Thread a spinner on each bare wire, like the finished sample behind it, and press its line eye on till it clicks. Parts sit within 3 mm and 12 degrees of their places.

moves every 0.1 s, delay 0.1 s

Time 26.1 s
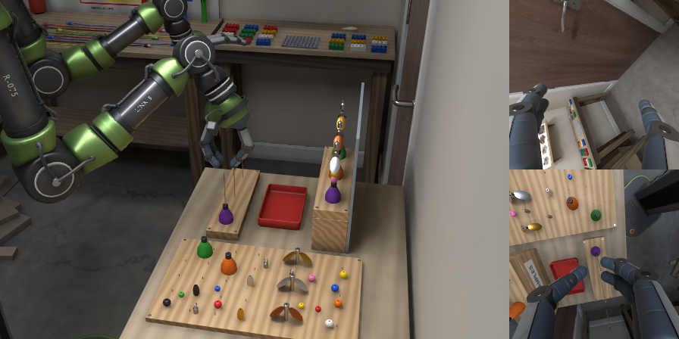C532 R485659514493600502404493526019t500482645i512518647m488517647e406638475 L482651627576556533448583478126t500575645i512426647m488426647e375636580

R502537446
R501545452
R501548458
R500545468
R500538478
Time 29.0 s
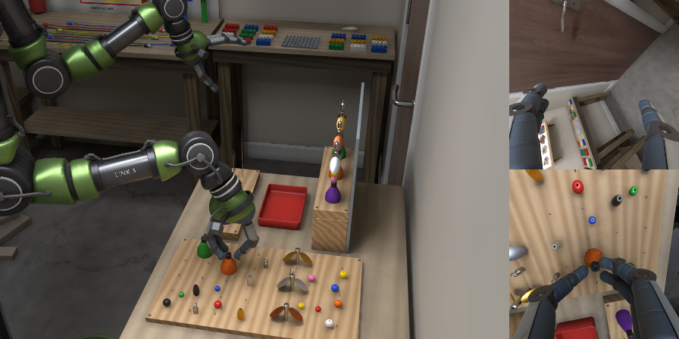C532 R488695485493600502404493526013t500484645i512514647m488514647e390639468 L482650627576556533448583478126t500575645i512426647m488426647e375636580

Ri500494500m500495500
Rt500502500i500494500m500495500
Rt500499500i500499499m500494500
Rt500503499i500496498m500499499
Rt500505498i500496498m500499499
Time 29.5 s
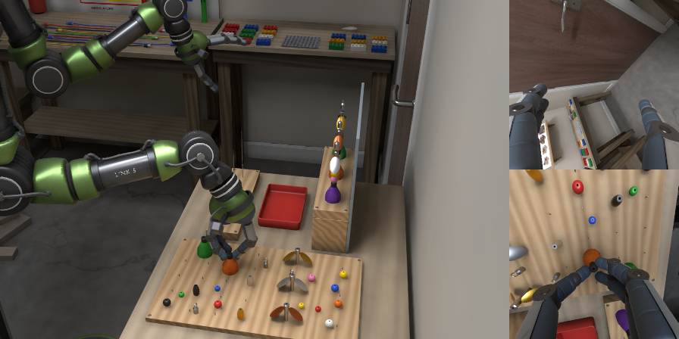C532 R488695485493600502404493526005t500486646i512510648m488507647e390639468 L482650627576556533448583478126t500575645i512426647m488426647e375636580

hold
Ri500495498
hold
R499499499
R499497499
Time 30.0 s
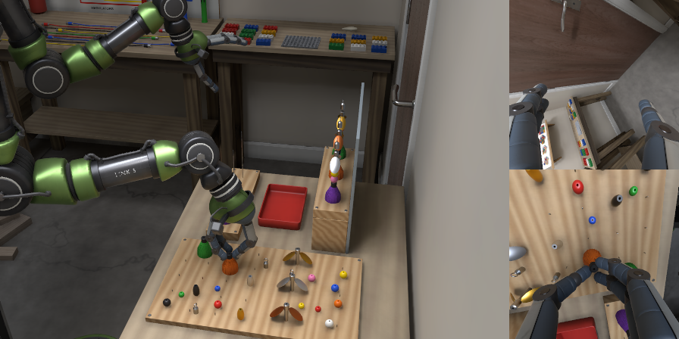C532 R488695485493600502404493526004t500488645i512510647m488506646e390639468 L482650627576556533448583478126t500575645i512426647m488426647e375636580

R499493500
R499489500
R499480503
R500467509
R500455518
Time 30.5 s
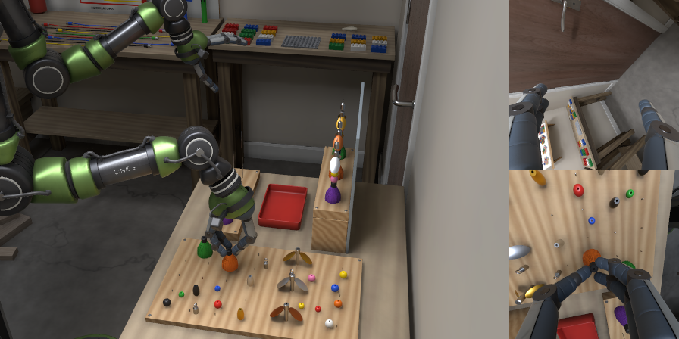C532 R487692485493600502404493526004t500488645i512510647m488506646e390639468 L482650627576556533448583478126t500575645i512426647m488426647e375636580

R500450527
R500450535500499500500
R500452542
R500455546
R500459549500499501500
